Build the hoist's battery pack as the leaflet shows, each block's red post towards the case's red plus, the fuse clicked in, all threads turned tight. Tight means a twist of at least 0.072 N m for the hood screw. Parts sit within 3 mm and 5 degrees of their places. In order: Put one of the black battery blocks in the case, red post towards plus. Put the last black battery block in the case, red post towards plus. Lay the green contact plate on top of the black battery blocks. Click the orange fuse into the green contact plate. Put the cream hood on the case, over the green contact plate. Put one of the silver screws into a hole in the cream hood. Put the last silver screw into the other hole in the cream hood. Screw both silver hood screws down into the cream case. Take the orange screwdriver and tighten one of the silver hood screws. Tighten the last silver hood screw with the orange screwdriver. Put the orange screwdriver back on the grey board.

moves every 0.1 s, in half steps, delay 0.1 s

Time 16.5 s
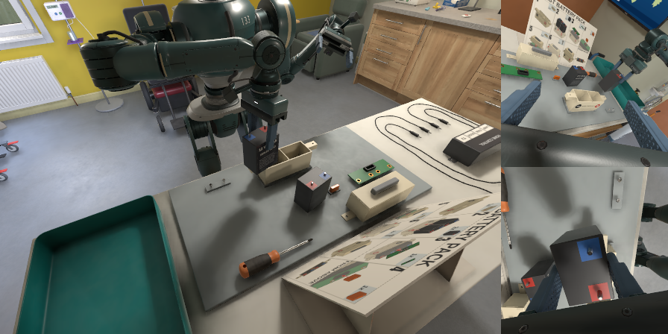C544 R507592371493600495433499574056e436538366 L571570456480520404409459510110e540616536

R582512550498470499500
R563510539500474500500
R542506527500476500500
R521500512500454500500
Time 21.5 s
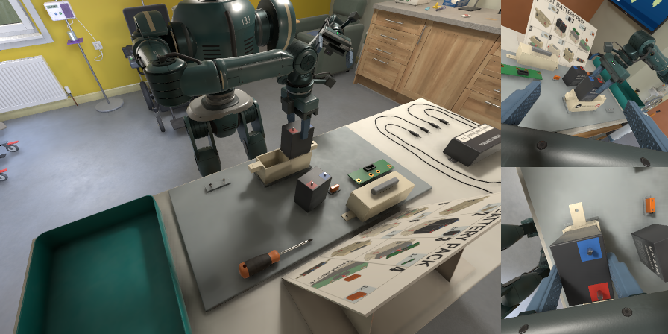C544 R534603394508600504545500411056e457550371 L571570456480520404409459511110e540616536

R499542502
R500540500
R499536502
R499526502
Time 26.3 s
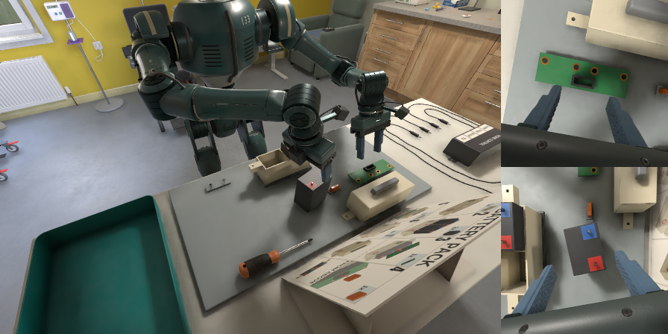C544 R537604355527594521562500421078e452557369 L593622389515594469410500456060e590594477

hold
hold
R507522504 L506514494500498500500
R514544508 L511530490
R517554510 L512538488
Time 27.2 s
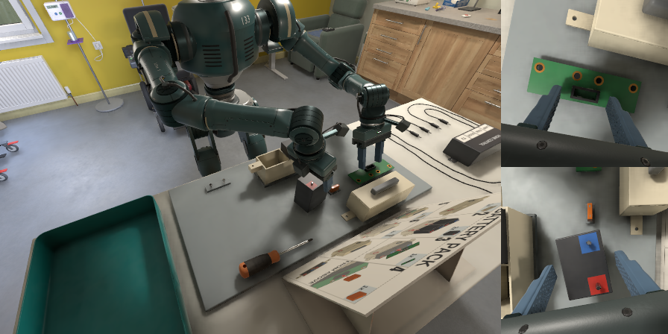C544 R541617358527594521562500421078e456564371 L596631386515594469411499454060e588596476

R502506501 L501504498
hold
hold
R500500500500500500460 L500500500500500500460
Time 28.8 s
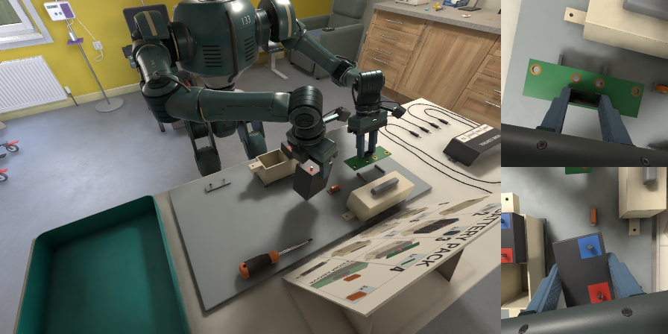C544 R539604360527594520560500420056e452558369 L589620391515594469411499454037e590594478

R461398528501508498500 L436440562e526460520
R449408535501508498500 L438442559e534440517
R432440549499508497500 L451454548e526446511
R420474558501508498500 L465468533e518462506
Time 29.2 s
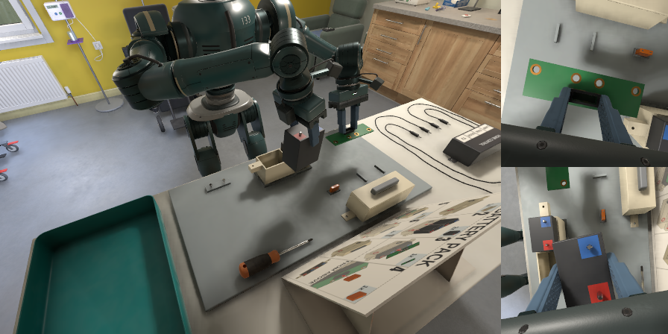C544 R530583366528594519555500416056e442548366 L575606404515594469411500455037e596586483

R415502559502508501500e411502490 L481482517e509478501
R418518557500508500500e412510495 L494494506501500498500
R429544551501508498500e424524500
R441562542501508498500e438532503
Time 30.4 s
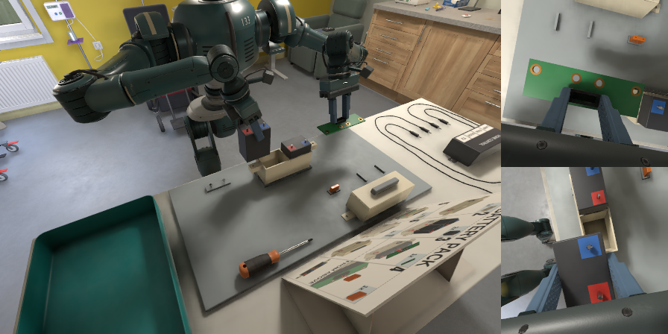C544 R502597386530594515545500411056e412555365 L570602409516594470411500455037e598581483

R543494497499500497500
R556494495
R554496494501500498500
R540502495
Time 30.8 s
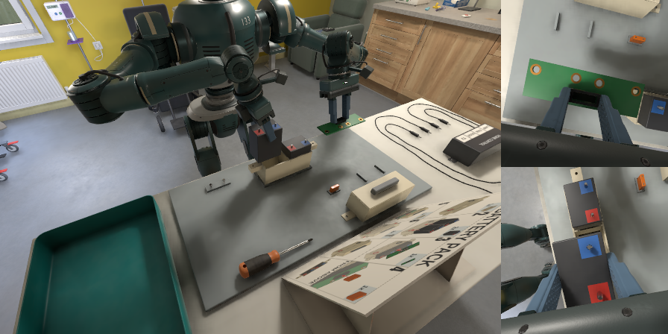C544 R511597386531594515545500411056e419555364 L570602409516594470411500455037e598581483

R522510499
R509506501
hold
hold
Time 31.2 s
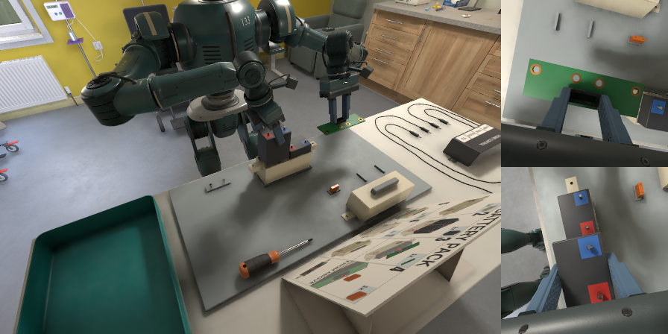C544 R516600385531594516545500411056e425556364 L570602409516594470411500455037e598581483

hold
hold
hold
R497490501
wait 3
R500502500
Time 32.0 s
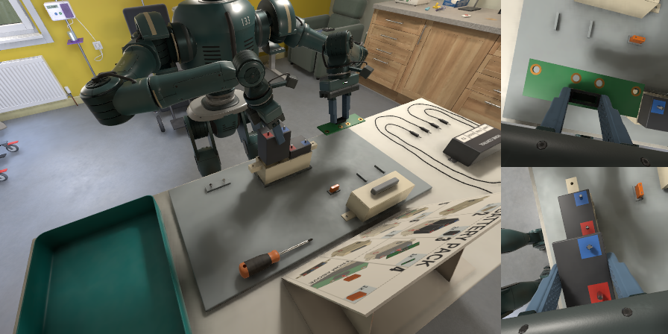C544 R516599385531594516545500411056e425556364 L570602409516594470411500455037e598581483

R500510500501502498500
R499512502
R499508502
R499508502
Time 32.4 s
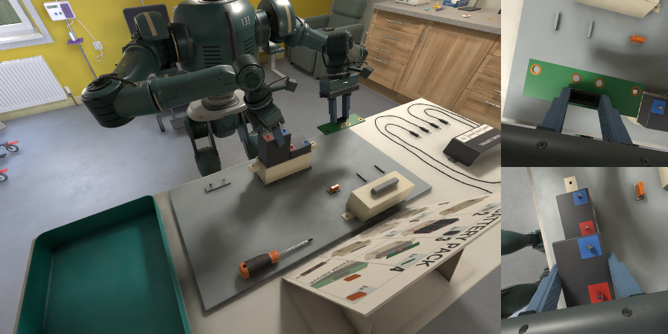C544 R516601385532593516544500410056e424557364 L570602409516594470411500455037e598581483

hold
hold
R499494502
R499482502
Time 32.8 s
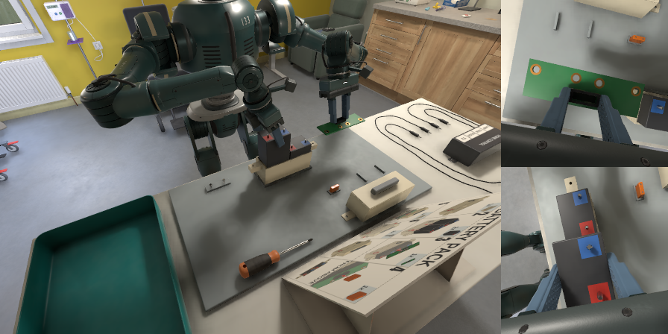C544 R516601385533593516544500410056e424558364 L570602409516594470411500455037e598581483

R492470502
R480464502
R454474503
R434486506
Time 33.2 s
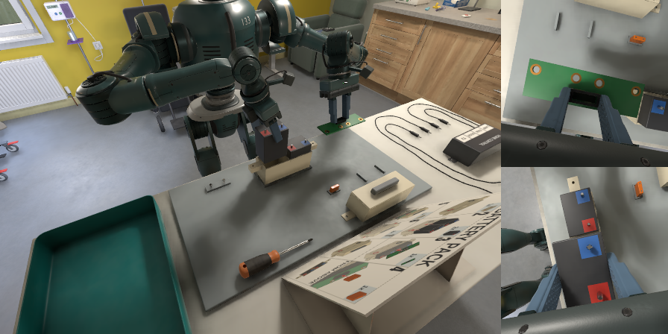C544 R513597386532593516544500410056e423556364 L570602409516594470411500455037e598581483

R439492506
R458492505500498500500
R480494502
R495494501500500500500
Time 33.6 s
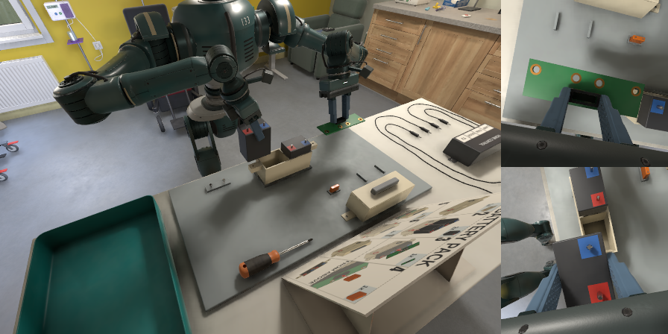C544 R501596386532594516545500411056e411556365 L570602409516594470411500455037e598581483

hold
hold
hold
R522494499
R544494496
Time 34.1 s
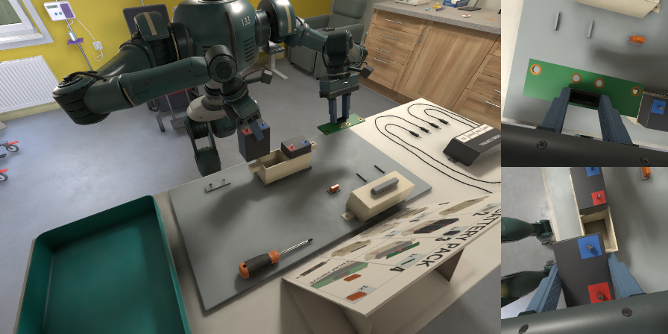C544 R502597387531594516545500411056e411556365 L570602409516594470411500455037e598581483

R558496496
R556496495e559492498
R541502496e542494499
R524508498e525502501
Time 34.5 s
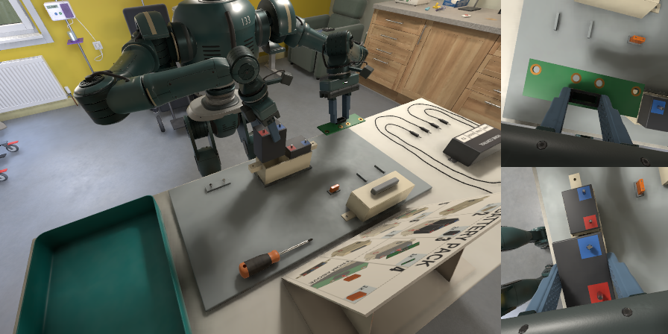C544 R514597386531594516545500411056e422555364 L570602409516594470411500455037e598581483

R507506500e509504501
Re502498501
hold
hold
hold
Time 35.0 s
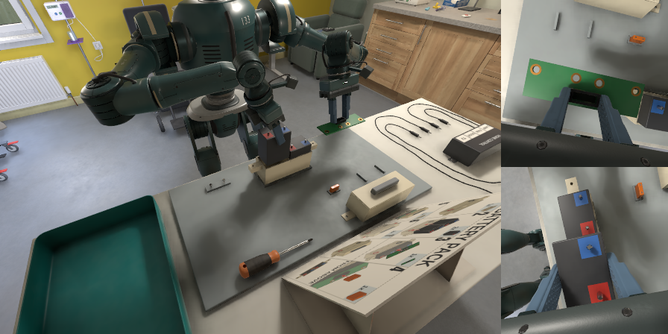C544 R516599385531594516545500411056e425556364 L570602409516594470411500455037e598581483

R500500500
R499508502
R499510502
R497506501
R497506501
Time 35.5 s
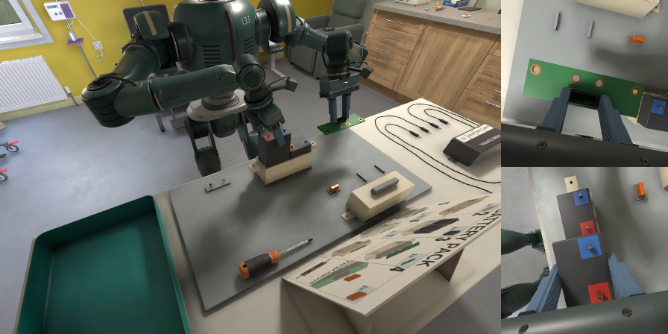C544 R516601385532593516545500411056e425557364 L570602409516594470411500455037e598581483

R499506502499500502500
hold
R499506502
R499504502
R499492502
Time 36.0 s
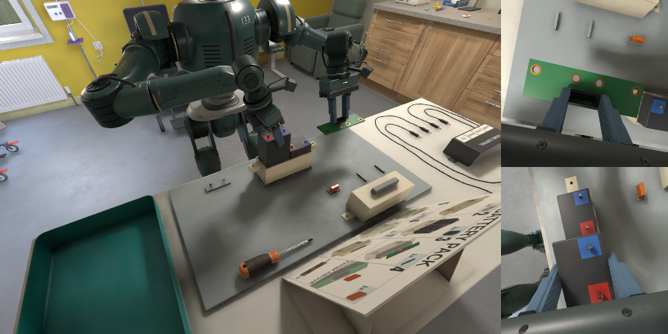C544 R516601385533593517545500411056e424558364 L570602409516594470411500455037e598581483

R497480501
R492468502
R482462503
R456474504
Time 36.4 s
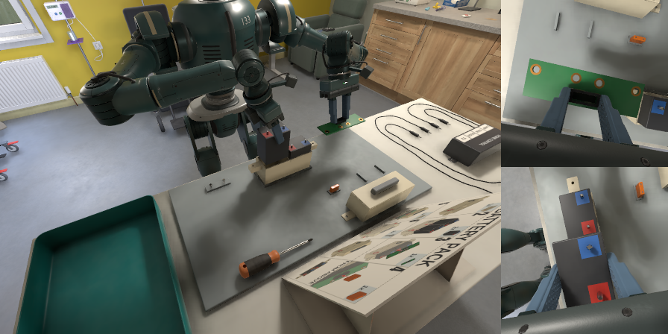C544 R515598386531594516545500411056e425556364 L570602409516594470411500455037e598581483

R435488504
R440494504
R458494505
R479494504
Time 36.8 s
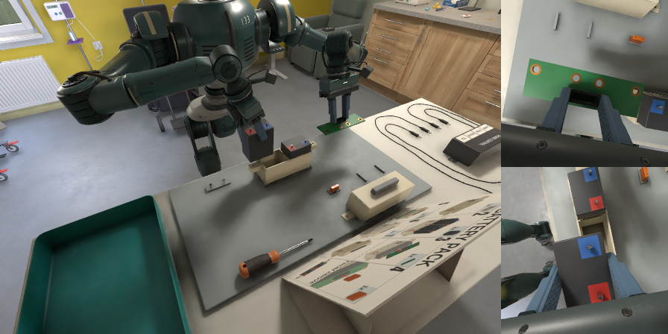C544 R503596386531594516545500411056e413555364 L570602409516594470411500455037e598581483

hold
hold
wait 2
R522494499
R544494496
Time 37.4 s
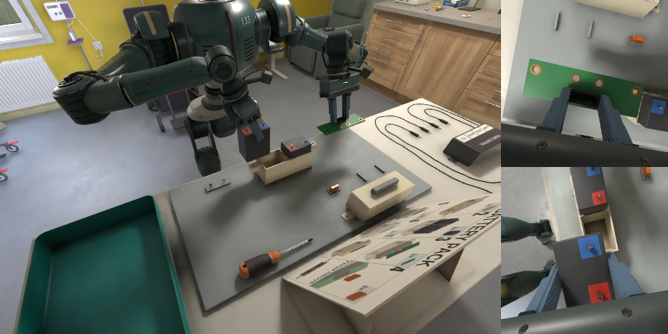C544 R501597387531594516545500411056e411556365 L570602409516594470411500455037e598581483

R557494494
R557494494
R541502496
R524508498
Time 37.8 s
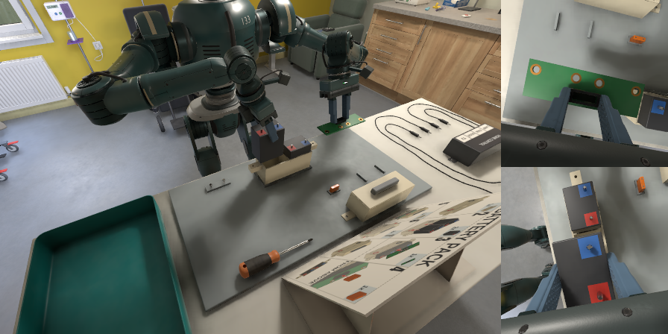C544 R513597385531594516545500411056e422556364 L570602409516594470411500455037e598581483

R509504501
R500496500
hold
hold
hold
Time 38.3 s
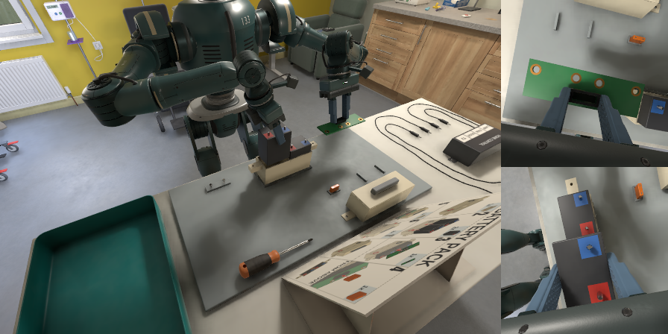C544 R516599385531594516545500411056e425557364 L570602409516594470411500455037e598581483

R499502502
R498508503501502498500
R497510501e497504501
R498508499e496498500
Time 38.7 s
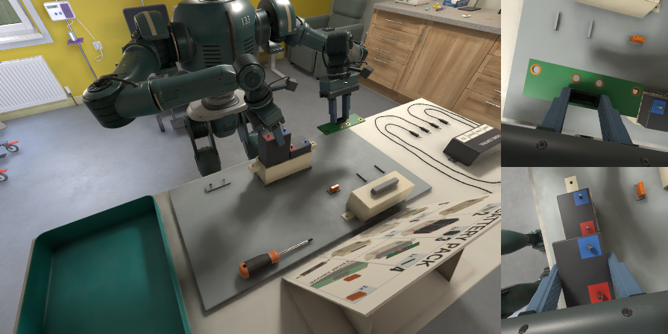C544 R516601385532593516544500410056e425558364 L570602409516594470411500455037e598581483

hold
hold
hold
hold
R499494502
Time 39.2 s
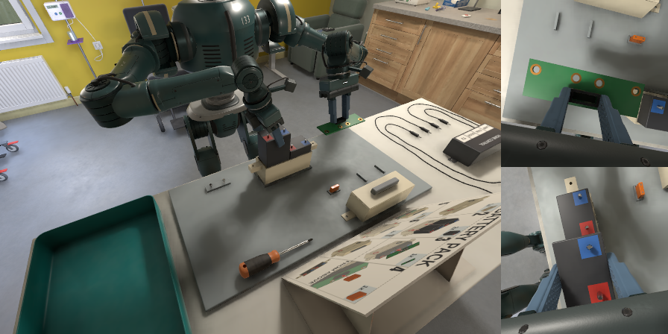C544 R516601385533593517544500410056e424557364 L570602409516594470411500455037e598581483

R498480503
R491468504
R480464502
R455474502
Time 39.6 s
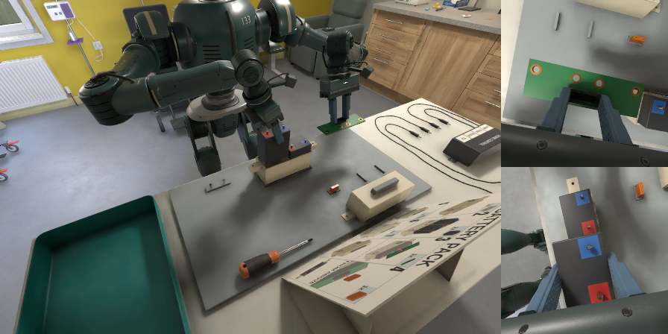C544 R515598386532594516544500410056e424556364 L570602409516594470411500455037e598581483

R437486505
R439494506
R458494505500498500500
R480494502
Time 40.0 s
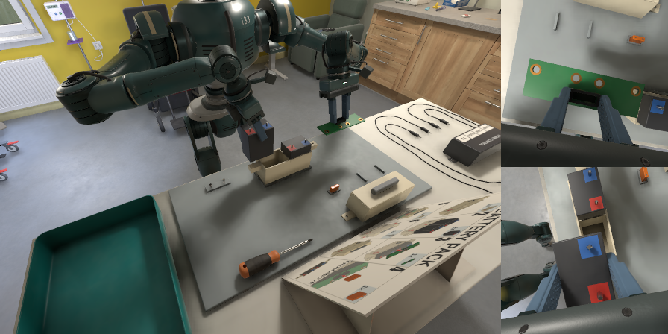C544 R503597386532593516544500410056e413555364 L570602409516594470411500455037e598581483

hold
hold
hold
R522492499
R543494497
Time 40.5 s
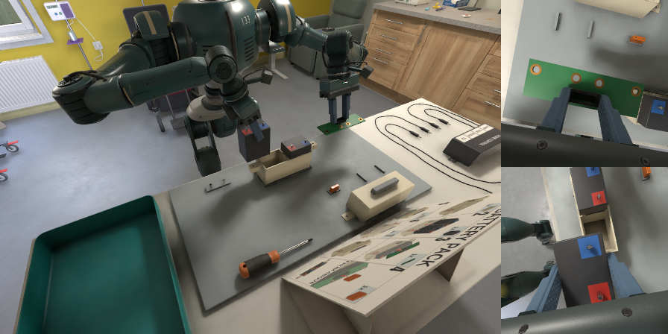C544 R501597387532594516545500411056e411555365 L570602409516594470411500455037e598581483

R556494495
R557496494
R541502496498502499500
R524508498
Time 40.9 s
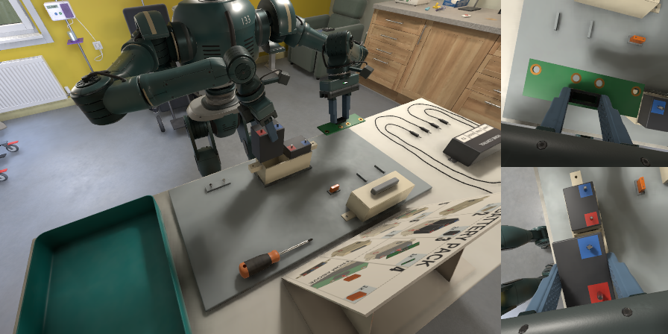C544 R513597386531594516545500411056e422556364 L570602409516594470411500455037e598581483

R509504501
hold
hold
R497502501500498500500
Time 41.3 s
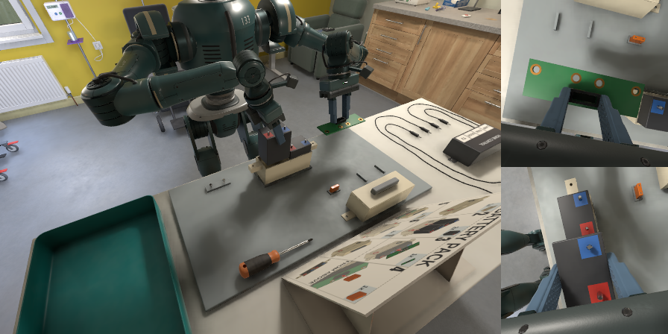C544 R516599385532594515544500410056e425556364 L570602409516594470411500455037e598581483

R497510501
R497512501
R497506501501500498500
R501504503
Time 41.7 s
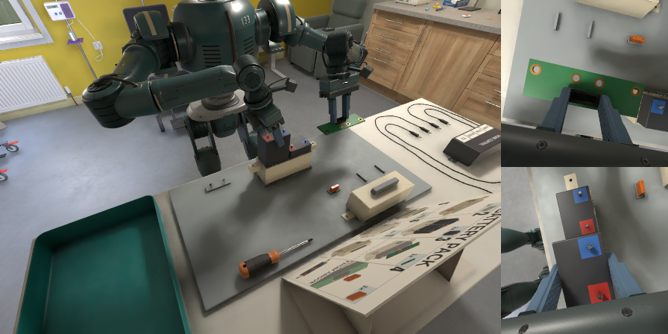C544 R516602385531594515545500411056e425558364 L570602409516594470411500455037e598581483

hold
hold
R501512503
R502530501
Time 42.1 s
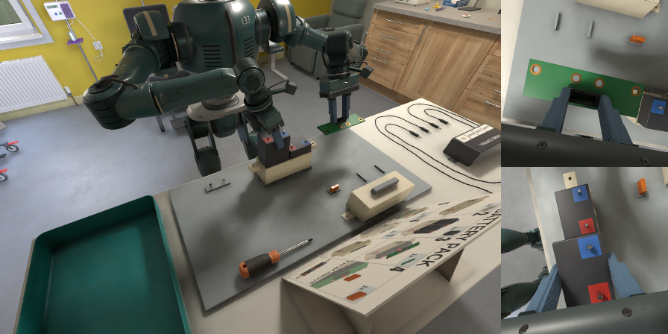C544 R516603385531594515545500411056e425558364 L570602409516594470411500455037e598581483

R502542501
R501542503
R501536503e495514501
R501526503
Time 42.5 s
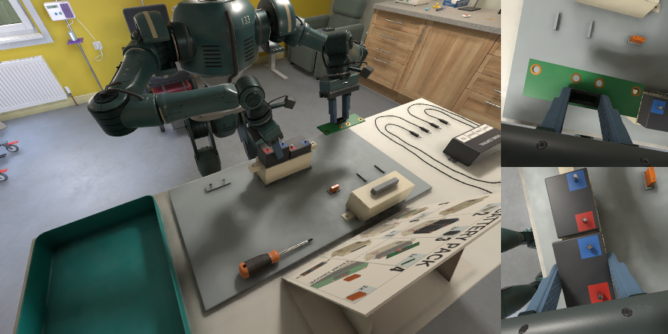C544 R516614385531594515545500411056e424563364 L570602409516594470411500455037e598581483

R501518503
R501510503
R501500503
R501496503
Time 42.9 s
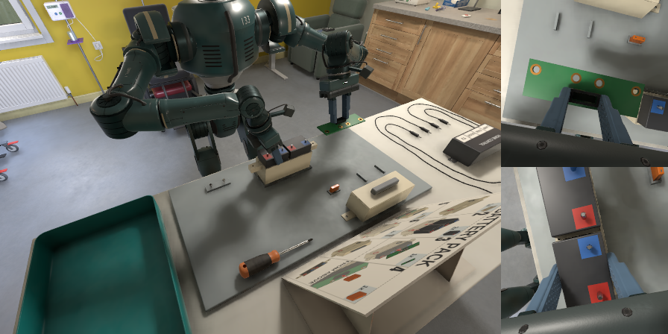C544 R516619385531594515545500411056e424565365 L570602409516594470411500455037e598581483

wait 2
R502502501501500498520
hold
R499504502
hold
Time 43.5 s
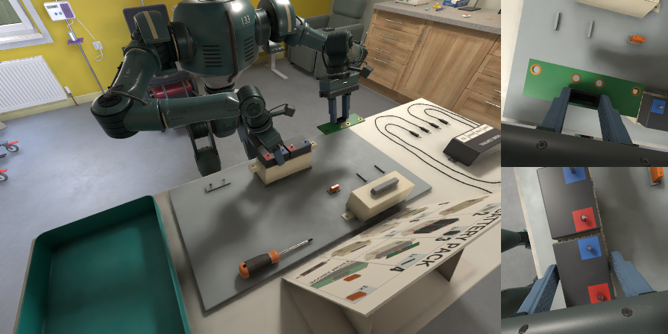C544 R516619385531594516545500411073e425565365 L570602409516594470411500455037e598581483

hold
hold
R494488499 L486498496e502496489
R487466495 L459500490e501486470
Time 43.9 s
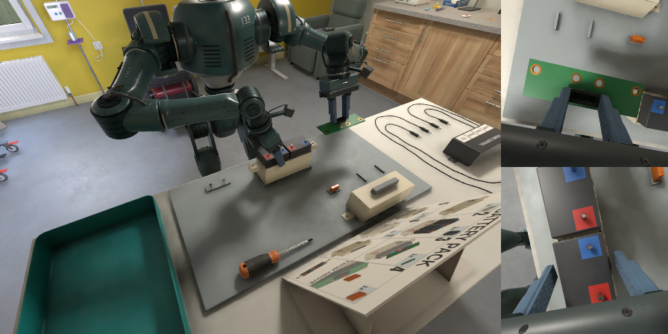C544 R516619385532594516545500411076e424566365 L570602409516594470411500455037e598581483

R476448490497494501500 L430500485e497478445
R461442487494486503500 L409500482e490476425
R445452484490480506500 L399502478e482470411
R430474480489474507500 L396502476e475462404
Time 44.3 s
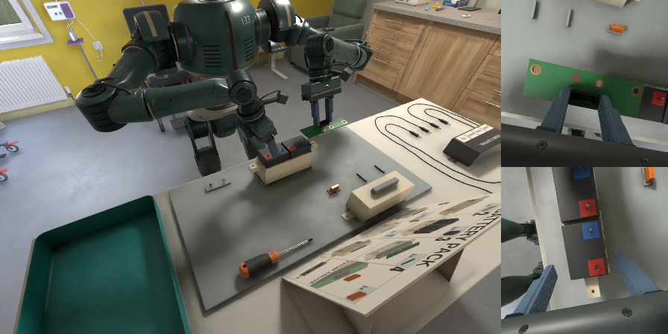C544 R509608383529594515551497414076e420560364 L553602405516594470411501455037e597577472

R420492479488470509500 L395502478501502503500e468456405
R415498478486470508500 L396502479e458448406
R415500478488470509500 L412500481500500500500e457452419
R415502478488470512500 L435500485e461460440
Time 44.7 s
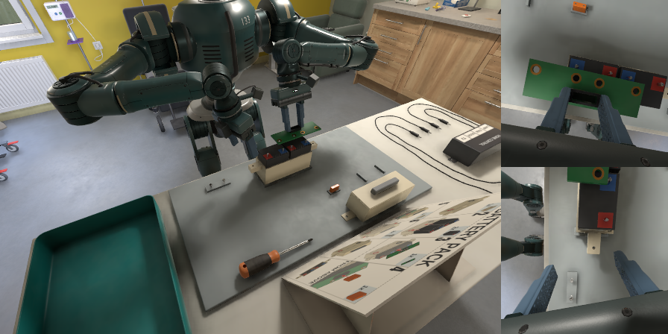C544 R491605378521597511569493428076e407557366 L530603400515594470410500456037e590567450

R419506480488468512500 L461502491e480470467
R425512482489468510500 L485500498
R437524484489468510500
R451542488491468511500 L500498500
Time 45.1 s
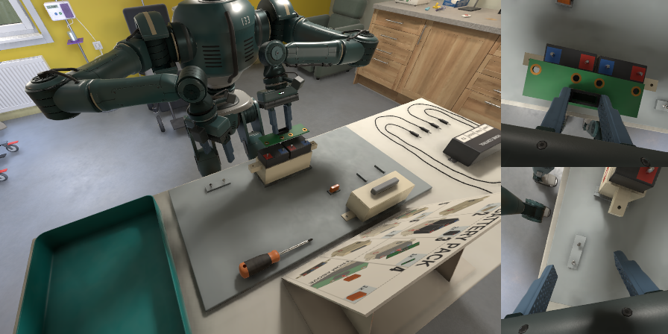C544 R474607374512599506585493448076e393555370 L523603398515594470411500455037e584561441

R465560489491470511500
R476572493491470511500
R484566495494474510500
R490550497496480507500
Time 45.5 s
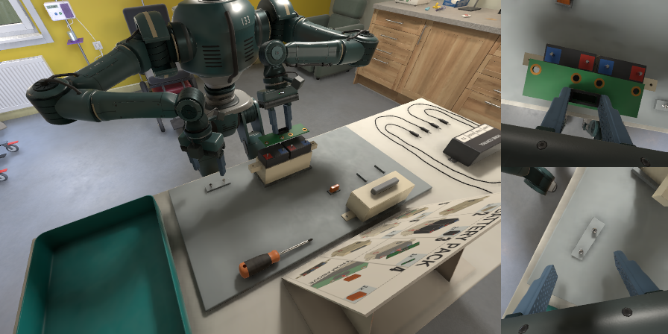C544 R466621372503600502595498469076e390559372 L523603398515594470410500455037e584561442

R495530497497488505500
R498512499
hold
hold
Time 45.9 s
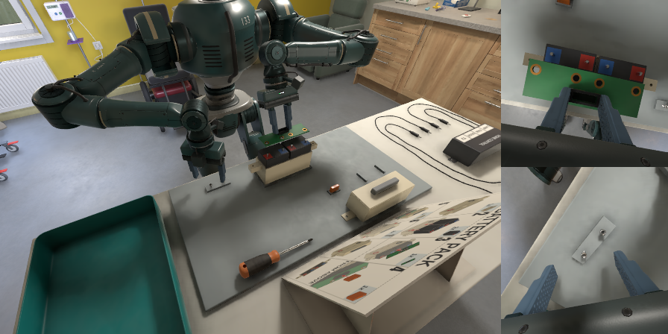C544 R465627372499600500597501477076e391562371 L523603398515594470410500455037e584561442

L501504482
R500500500 L503508467499498502500
L501510466501498503500
L502512473
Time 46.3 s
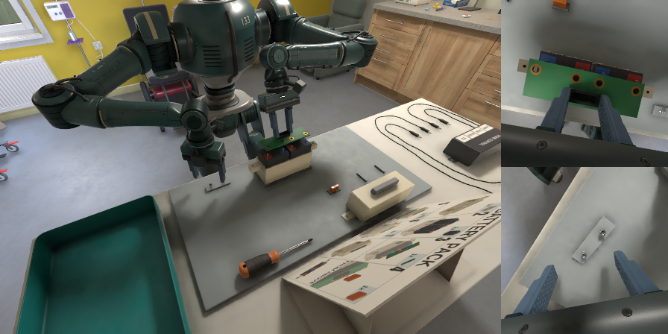C544 R465627371500600500597500477076e391562371 L524604394515594471411500455037e583561441

L501516487
L499518497
L500516500
L500514500
